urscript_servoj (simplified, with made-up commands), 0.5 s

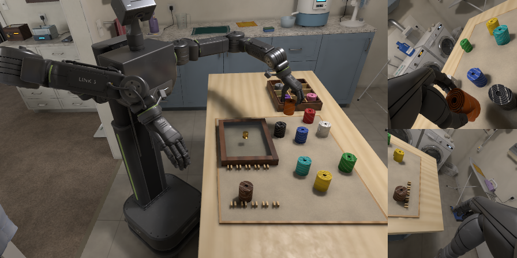R joints -22 128 28 118 91 -49 55, 503 -265 270, 0 0 -100, 100 0 0, 81, tips 13 -10 103, 18 89 104, 3 90 105, -11 90 102, -24 88 86. L joints 85 72 -84 99 68 -59 35, 565 378 153, 1 0 -100, -100 -3 -1, 44, tips 13 -10 104, 20 -67 105, 5 -67 105, -8 -35 47, -18 -35 43. Torso joints 731. Base. Camera 903 -594 723, -56 58 -59, 75 66 -7
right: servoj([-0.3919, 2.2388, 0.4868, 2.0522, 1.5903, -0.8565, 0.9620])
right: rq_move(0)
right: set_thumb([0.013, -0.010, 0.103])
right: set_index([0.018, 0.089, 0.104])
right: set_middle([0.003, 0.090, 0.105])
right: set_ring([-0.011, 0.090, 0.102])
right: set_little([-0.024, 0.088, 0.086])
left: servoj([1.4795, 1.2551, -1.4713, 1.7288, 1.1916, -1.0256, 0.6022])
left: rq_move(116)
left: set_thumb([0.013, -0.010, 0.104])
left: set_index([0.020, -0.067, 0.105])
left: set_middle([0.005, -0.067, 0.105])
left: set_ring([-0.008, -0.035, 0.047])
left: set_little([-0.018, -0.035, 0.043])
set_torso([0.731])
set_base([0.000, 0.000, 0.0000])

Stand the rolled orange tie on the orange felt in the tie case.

right: servoj([-0.3926, 2.2399, 0.4867, 2.0519, 1.5892, -0.8563, 0.9630])
left: servoj([1.4223, 1.5937, -1.4384, 1.7175, 1.4484, -0.9155, 0.2003])
left: rq_move(162)
left: set_thumb([0.014, -0.022, 0.103])
left: set_index([0.020, -0.060, 0.104])
left: set_middle([0.005, -0.060, 0.104])
left: set_ring([-0.009, -0.034, 0.047])
